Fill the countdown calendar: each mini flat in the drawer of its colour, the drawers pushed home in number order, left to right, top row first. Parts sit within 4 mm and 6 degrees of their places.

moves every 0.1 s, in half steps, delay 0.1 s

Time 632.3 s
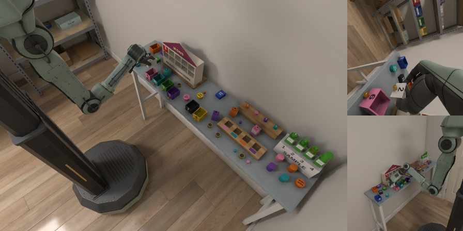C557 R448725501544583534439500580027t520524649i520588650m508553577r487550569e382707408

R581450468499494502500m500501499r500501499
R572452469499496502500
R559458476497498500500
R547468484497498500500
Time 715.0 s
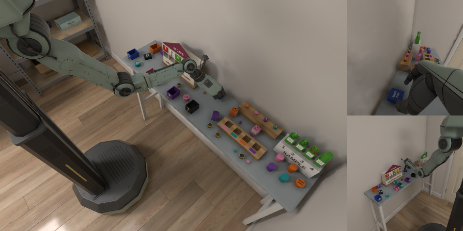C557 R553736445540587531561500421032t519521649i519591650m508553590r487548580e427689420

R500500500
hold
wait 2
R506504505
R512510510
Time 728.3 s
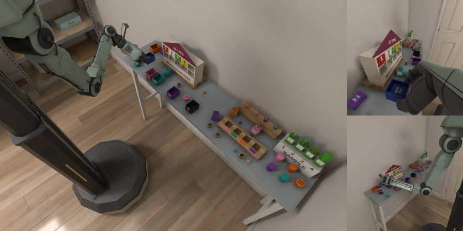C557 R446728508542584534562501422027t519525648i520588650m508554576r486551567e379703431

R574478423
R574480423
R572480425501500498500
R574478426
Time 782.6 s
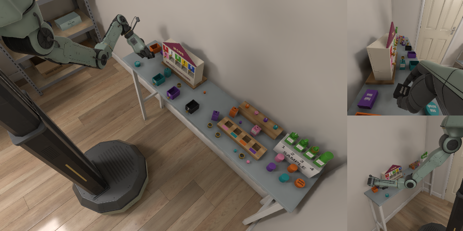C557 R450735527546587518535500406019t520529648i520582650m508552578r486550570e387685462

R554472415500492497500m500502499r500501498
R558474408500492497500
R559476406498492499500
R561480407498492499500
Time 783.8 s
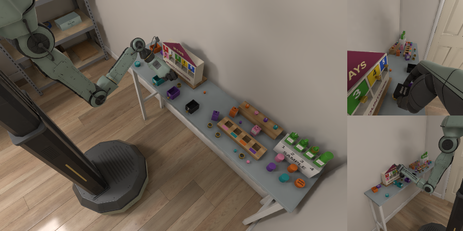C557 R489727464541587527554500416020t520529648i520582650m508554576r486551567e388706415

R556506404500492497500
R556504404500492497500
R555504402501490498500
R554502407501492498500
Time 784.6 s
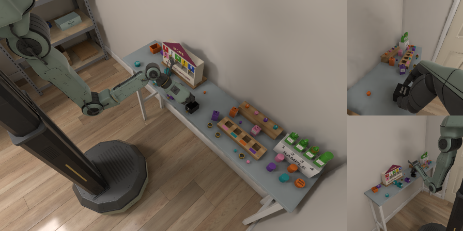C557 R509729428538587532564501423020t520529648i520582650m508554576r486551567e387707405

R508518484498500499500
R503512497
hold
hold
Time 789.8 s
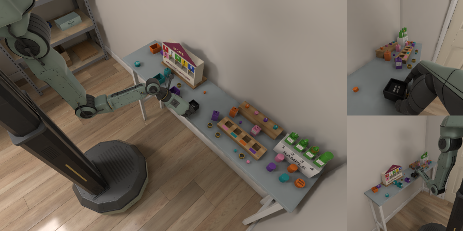C557 R509744422541585534565500424032t520521648i520591650m508553590r486549579e380708402

Rt500503500i500495500
Rt500499500i499500500
Rt500504499i500495499m500500499r500500499
Rt500510499i501489498m500499496r500500496
Rt501515498i502485497
Rt501515498m500500496r500500496
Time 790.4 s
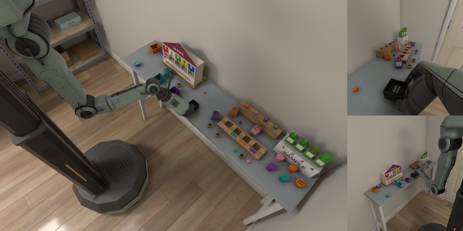C557 R509744422541585534565500424028t520522648i519587650m508553588r486549578e380708402

R500498500501500498500t501516497i502485497m500500496r500500497
R500494500504500495500m500500496r500500497
R498486499m500500496r500501497
R497476503m500500496r500501497
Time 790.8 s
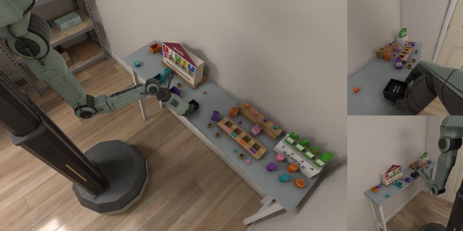C557 R509743422542584535565500424026t520524648i520587650m508552583r486549573e380708402

R489464520
R478456542m500500497r500501497
R465462567
R454470584m500501498r500501498
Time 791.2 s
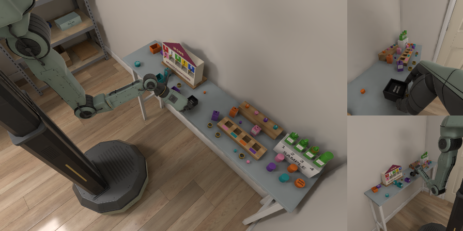C557 R506736427542583536564500423026t520524648i520587650m508552578r486550570e379708402

R452474590
R451474591
R452474593
R452474593
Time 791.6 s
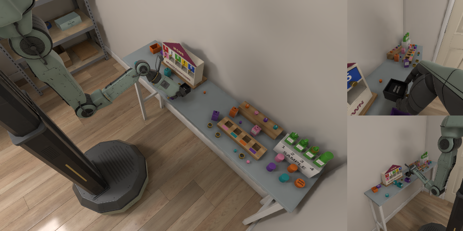C557 R496730445543583535564499423027t520524648i520587650m508553577r486551568e378708404

R452476593
R452478593
R451484594
R449490593
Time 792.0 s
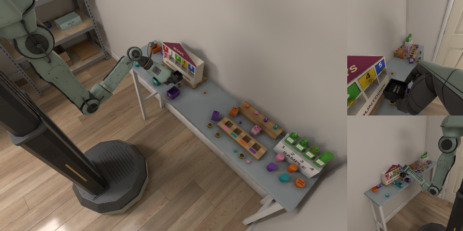C557 R485725466543583535564499423027t520524648i520587650m508553577r486551568e381707409

R449498587
R454504578502498501500
R464506566
R475506552
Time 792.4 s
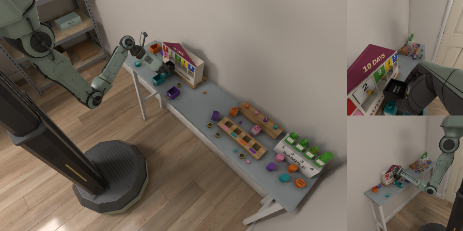C557 R474724484543583535564499423027t520524648i520587650m508553577r486551568e383706417

R491504536
R501502521
R502500510
hold
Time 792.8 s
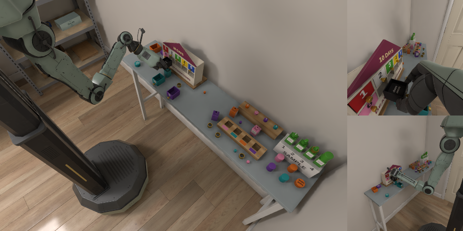C557 R471725493543583536564500424027t520524648i520587650m508553577r486551568e384705422

hold
hold
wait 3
R506500502501500498500
R512502507
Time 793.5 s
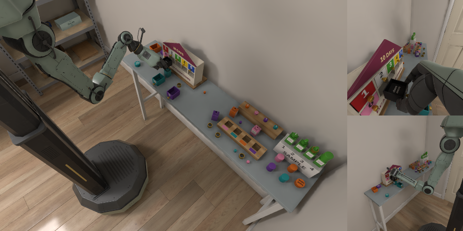C557 R471725493542583536565500424027t520524648i520587650m508553577r486551568e384705422

R517502511501498498500
R515500513
R512498510
R509498508
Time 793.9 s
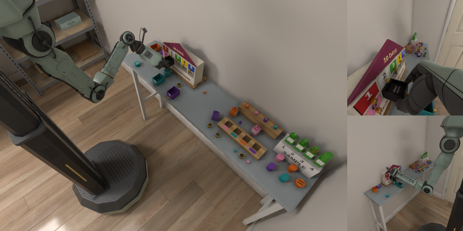C557 R474725495543582537565500424027t520524648i520587650m508553577r486551568e386704424

R505500504
hold
hold
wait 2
R508498506499500502500
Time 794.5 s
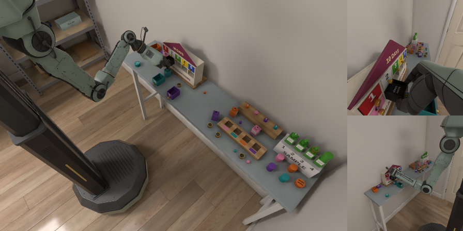C557 R476725496543582537565500424027t520524648i520587650m508553577r486551568e386704425

R515498513
R523498519
R525498520499500502500
R520498517
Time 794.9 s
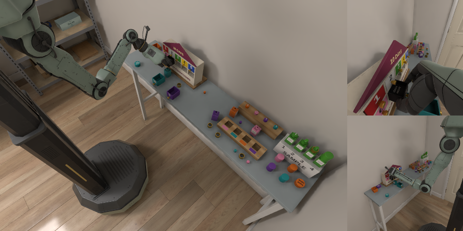C557 R479725499542583537565500424027t520524648i520587650m508553577r486551568e389703428

R510498510t500515497m500501499r500501499
R503498505
hold
hold
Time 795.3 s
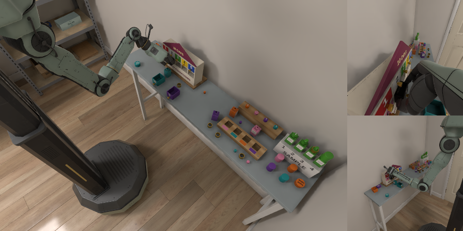C557 R482724502542583536565500424027t519524648i519587650m508554576r486552567e391701431

R500500500t501511498i502488498
R502500501t500504500i500496500
Rt500499500i500501500
hold
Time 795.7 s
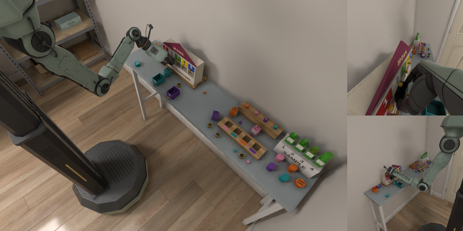C557 R482724502542583536565500424029t519523648i519588650m508554576r486552567e391701431

Ri500501500
R498500499t500499500
R491498492t500497500i500503500
R484498484t500494500i500506500m500499504r500498504
R479498475503502497500m500498508r500497507
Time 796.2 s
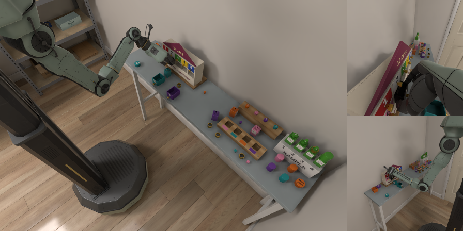C557 R481724501542583536565500424032t519521648i519590650m508554576r486552567e391702431

R479498469506504492500t500497500m500498509r500497508
R489500473510504488500m500500508r500499507
R501502477513506485500m500500506r500499505
R507504482514506483500
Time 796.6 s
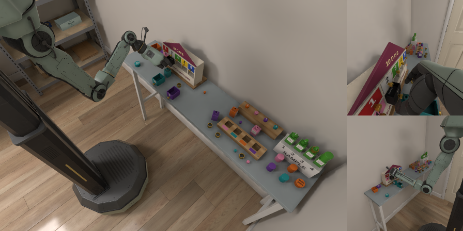C557 R477724496547579539564500423038t519516648i519595650m508552585r486549576e386704424

R507504482514506483500r500500502
R507504482512506482500
R508504481512506482500
R507504482511504483500m500500501
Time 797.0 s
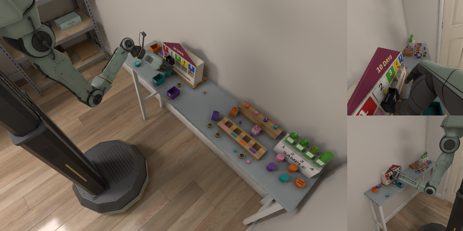C557 R479724492558568544560500420038t519516648i519595650m508552589r486548579e382706417

R504504485509504486500
R506502492509504489500
R508504496506504492500
R512504502504502495500
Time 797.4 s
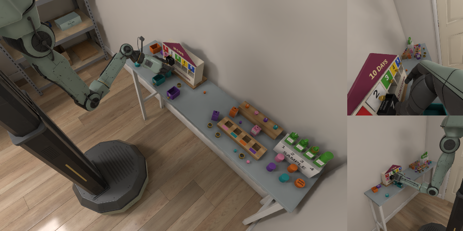C557 R481724489566558547558500418038t519516648i519595650m508552590r486549579e380707413

R514500509
R515500513
R514502511
R514500511
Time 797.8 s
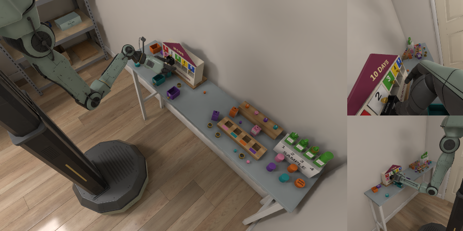C557 R484725490568556547557501418038t519516648i519595650m508552590r486549579e381707415

R512500510
R512500510
R511500509
R509500508
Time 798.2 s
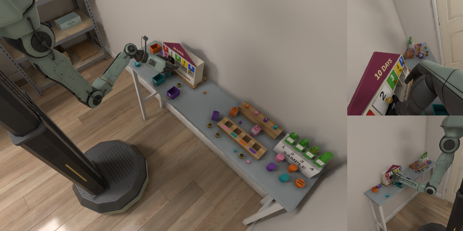C557 R487725493568556548557501418038t519516648i519595650m508552590r486549579e383706417

R506500505
hold
hold
hold
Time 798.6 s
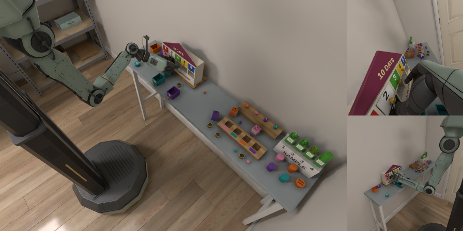C557 R488725494568556548557501418038t519516648i519595650m508552590r486549579e384706419

R491496492t500504500i500496500
R485494480t501502500i501498500
R489494457497500503500t501507500i501493500m500500498r500500499
R499498435495500506500t500502500i500498500m500501500r501500500
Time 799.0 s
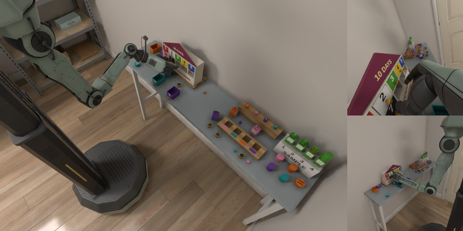C557 R486724491568556547557501418035t519518648i520593650m508552590r486549579e383706417

R519506417494500508500t500502500i500497500
R535512407492498509500i500501500r500500501
R539512402491498511500i500501500
R533510400491500511500
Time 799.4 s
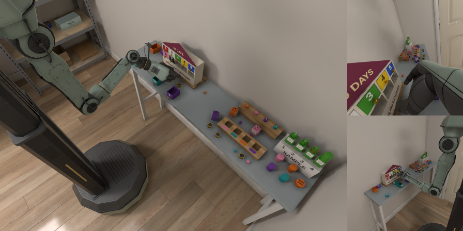C557 R491726472563563545558500419031t519521648i520590650m508553589r487549580e379708408

R525508404491500511500
R523506413492498509500
R520504426494498508500
R517502442495500506500
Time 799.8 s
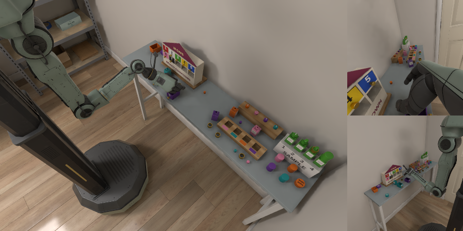C557 R497728452557571542560500420031t519521648i520591650m508553590r486549580e375708402

R512502461
R508502478
R503502490497500500500
hold
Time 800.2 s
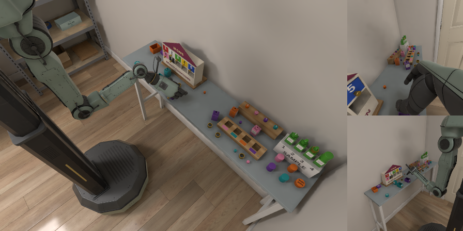C557 R499728444555573541560500420031t519521648i520591650m508553590r486549580e374708401

hold
hold
R499500502 B500500498
B500500494
B500500488
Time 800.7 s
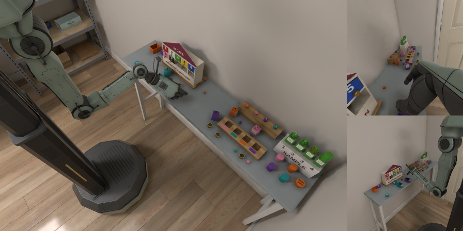C557 R499729444555573541560500420031t519521648i520591650m508553590r486549580e374708401

B500500483
B500500477
B500500471
R501500498 B500500466
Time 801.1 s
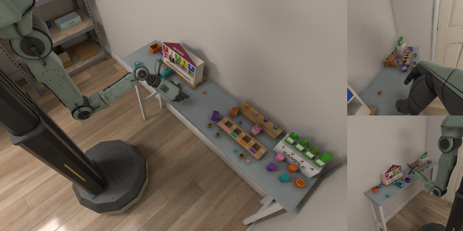C557 R502729437557573538556500417031t519521648i520591650m508553590r486549580e375708400

B500500461
B500500457
B500500452
B500500448
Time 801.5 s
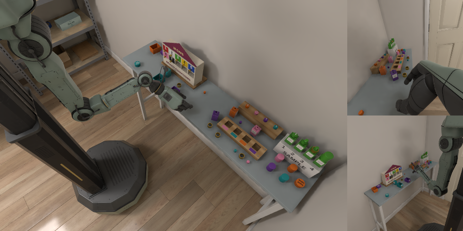C557 R507729419561573531546500411031t519521648i520591650m508553590r486549580e376708398

B500500444
B500500441
B500500438
B500500436
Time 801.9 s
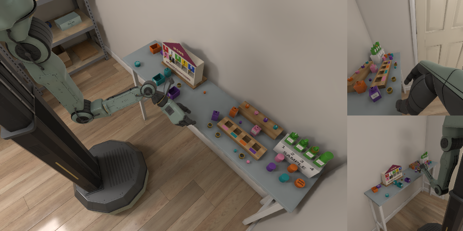C557 R510729394565573520530500405031t519521648i520591650m508553590r486549580e378708394

R501500498 B500500434
B500500432
B500500431
B500500430
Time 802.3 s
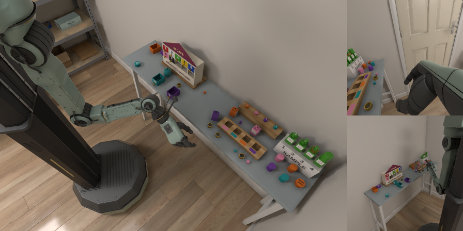C557 R508729362568573507510500401031t519521648i520591650m508553590r486549580e379708390

B500500431
B500500431
B500500433
B500500434
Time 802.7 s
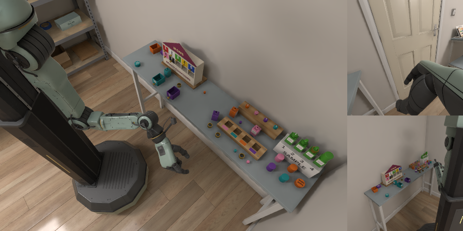C557 R499729331568573492489500401031t519521648i520591650m508553590r486549580e379708385

B500500436
B500500438
B500500441
B500500444
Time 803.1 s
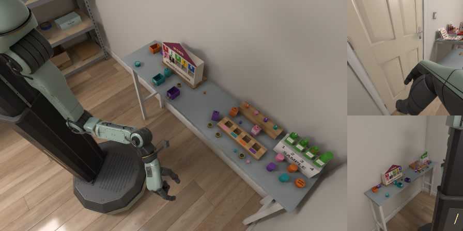C557 R485729304565573479470500405031t519521648i520591650m508553590r486549580e378708381

B500500448
B500500453
R501500502 B500500458
B500500462
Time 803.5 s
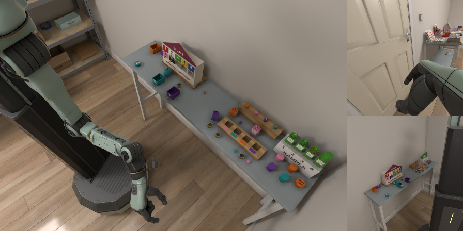C557 R470729284561573469455500411031t519521648i520591650m508553590r486549580e377708377

B500500467
B500500472
B500500478
R501498502 B500500484
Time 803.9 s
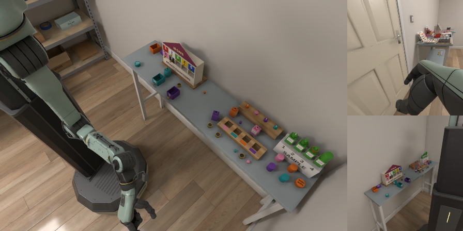C557 R459729273557573463446500416031t519521648i520591650m508553590r486549580e375708375

B500500490
R501500502 B500500495
B504500499
B511500500
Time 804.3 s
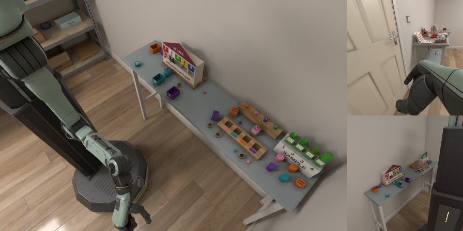C557 R455728270556573461443500418031t519521648i520591650m508553590r486549580e375708375

B521500501
B530500501
B538500500
B545500500
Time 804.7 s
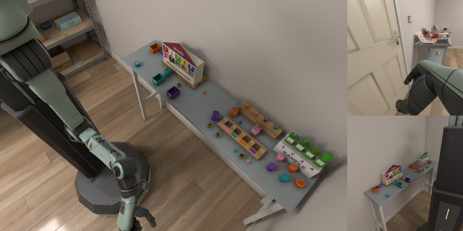C557 R462728266556573461443500418031t519521648i520591650m508553590r486549580e382708370

B551500500
B555500500
B558500500
B560500500
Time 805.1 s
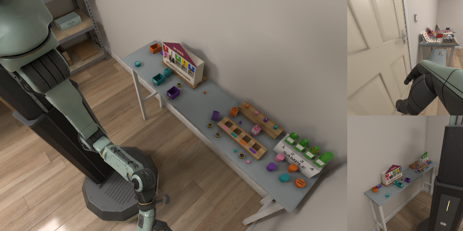C557 R483728252556573461443500418031t519521648i520591650m508553590r486549580e406708355

B560500500
B559500500
B556500501
B552500501
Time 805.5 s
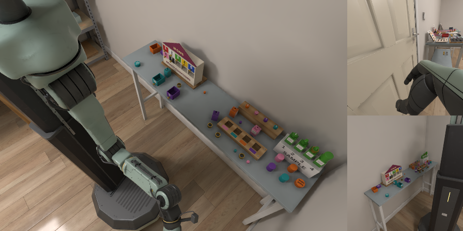C557 R505729237556573461443500418031t519521648i520591650m508553590r486549580e427708341

B546500500
B539500500
B531500500
B523500500
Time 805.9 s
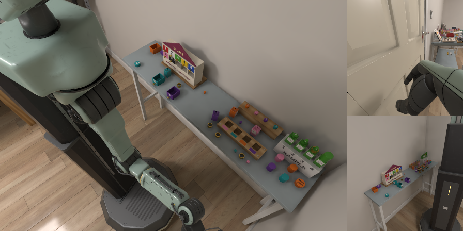C557 R522729227556573461443500418031t519521648i520591650m508553590r486549580e442708331

B513500500
hold
B500500505
B500500511
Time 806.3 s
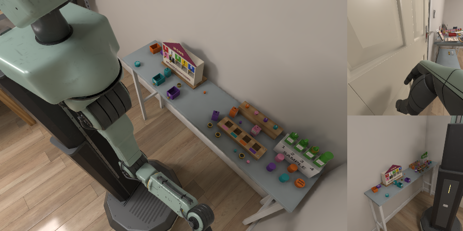C557 R526729224556573461443500418031t519521648i520591650m508553590r486549580e445708329

B500500519
B500500526
R503500501 B500500533
B500500539
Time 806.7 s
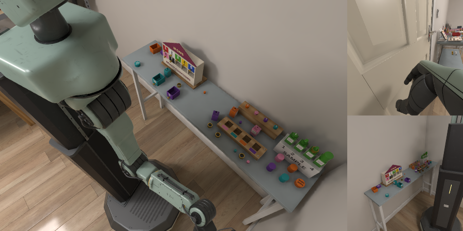C557 R531729230558573464447500415031t519521648i520591650m508553590r486549580e446708330

B500500544
R501500502 B500500549
B500500554
B500500558
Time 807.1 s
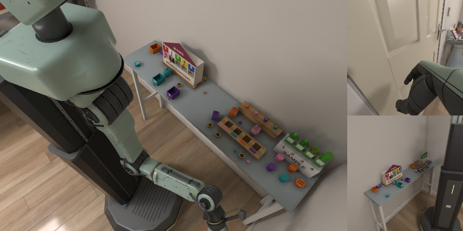C557 R545728245562573472459500409031t519521648i520591650m508553590r486549580e447708333

B500500561
B500500564
B500500566
B500500567
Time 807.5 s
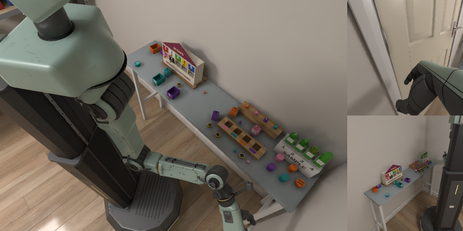C557 R561728269566573484476500403031t519521648i520591650m508553590r486549580e448708337

B500500568
B500500568
B500500567
B500500565
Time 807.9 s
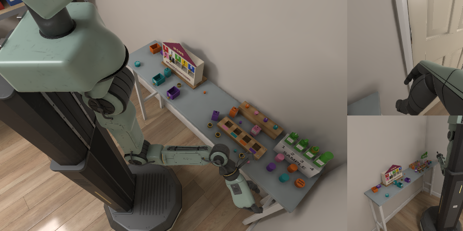C557 R575729302568573499500500400031t519521648i520591650m508553590r486549580e449708343

B500500562
B500500558
R500500500 B500500554
B500500550
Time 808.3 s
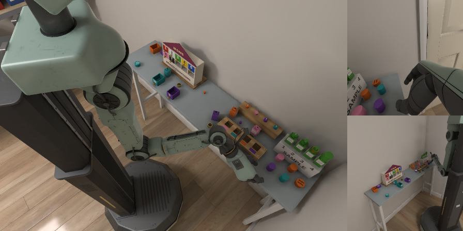C557 R579729327567573511516500401031t519521648i520591650m508553590r486549580e449708346

B500500545
B500500539
B500500533
R501500498 B500500527
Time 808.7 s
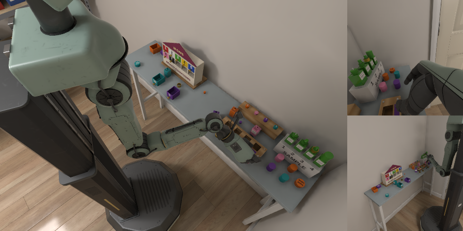C557 R580729349565573520530500404031t519521648i520591650m508553590r486549580e448708349

B500500520
B500500513
R499500497
hold
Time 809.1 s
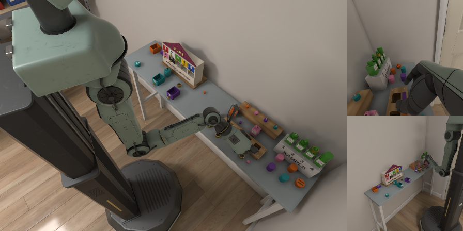C557 R579729359564573524536500407031t519521648i520591650m508553590r486549580e447708351

hold
hold
hold
E505499
E526497
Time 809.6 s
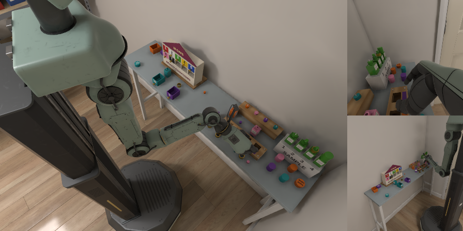C557 R579729358564573524536500407031t519521648i520591650m508553590r486549580e447708350

E557495
E590492
E612489
E618488
